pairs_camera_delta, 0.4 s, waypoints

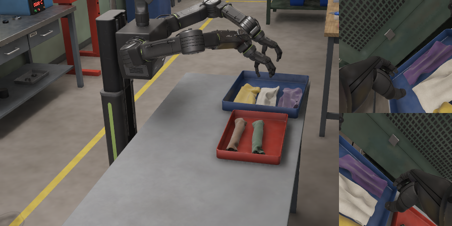R 429 -173 2119, 18 91 38, 93 -3 -37, 43, tips 13 12 105, 18 67 106, 3 67 105, -11 67 102, -23 69 92. L 497 -260 2294, 18 91 38, -93 3 37, 43, tips 12 -12 104, 18 -67 106, 3 -67 105, -11 -68 102, -23 -69 92. Base. Camera 1757, -5 -90 -43

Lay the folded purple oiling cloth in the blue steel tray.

R: position x=-51 y=-7 z=+12 rotation rx=+1.5 ry=-2.8 rz=+3.7 grip=+6 thumb thumb_x=+0 thumb_y=-3 thumb_z=+0 index index_x=+0 index_y=+2 index_z=+0 middle middle_x=+0 middle_y=+3 middle_z=+0 ring ring_x=+0 ring_y=+3 ring_z=+0 little little_x=+0 little_y=+3 little_z=+0 | L: position x=-54 y=-6 z=+13 rotation rx=+1.4 ry=-2.8 rz=+3.8 grip=+6 thumb thumb_x=+0 thumb_y=+3 thumb_z=+0 index index_x=+0 index_y=-3 index_z=+0 middle middle_x=+0 middle_y=-3 middle_z=+0 ring ring_x=+0 ring_y=-3 ring_z=+0 little little_x=+0 little_y=-3 little_z=+0 | base forward=+0 left=+0 turn_left=+0.0
